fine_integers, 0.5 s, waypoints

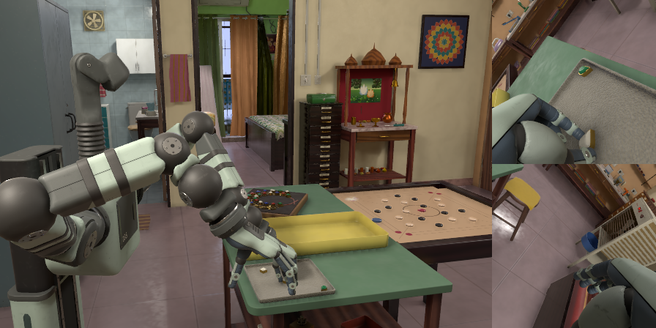R 479 -363 234, 0 1 -100, 100 0 0, 81, tips 13 -10 103, 18 89 104, 3 90 105, -11 90 102. L 540 61 18, 0 -2 -100, -98 -17 0, 5, tips 13 -27 105, 13 -52 106, 5 -37 62, -8 -34 55. Base. Camera 487 -1018 595, -5 97 -23, 100 5 -1
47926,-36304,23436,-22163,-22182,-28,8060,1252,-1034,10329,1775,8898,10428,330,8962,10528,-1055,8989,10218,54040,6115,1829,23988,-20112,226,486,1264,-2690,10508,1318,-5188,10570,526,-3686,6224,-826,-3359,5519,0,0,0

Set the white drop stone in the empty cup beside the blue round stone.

47943,-36232,23456,-22215,-22217,21,8060,1251,-1032,10330,1776,8896,10428,329,8961,10529,-1056,8987,10219,54022,6514,3629,23966,-20139,237,0,1372,-3705,10182,1414,-4163,10244,532,-3698,5674,-824,-3363,5085,39,43,0
